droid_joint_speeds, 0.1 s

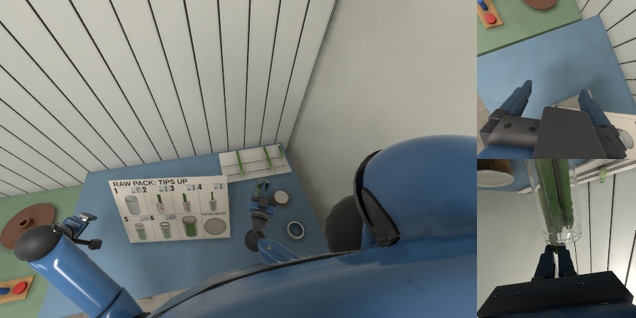R joints -28 -31 110 -94 -69 102, 382 -289 151, 77 -64 0, 64 77 0, 13. L joints 24 1 127 0 -98 19, 472 390 188, 45 20 -87, 64 -75 16, 94. Torso joints 753. Base. Camera 98 -30 830, 54 -24 -80, -41 -91 0

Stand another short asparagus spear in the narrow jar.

[0.00, 0.01, -0.03, -0.01, 0.00, 0.02, 0.76, 0.00, 0.00, 0.00, 0.00, 0.00, 0.00, 0.00, 0.000, 0.000, 0.000, 0.00]
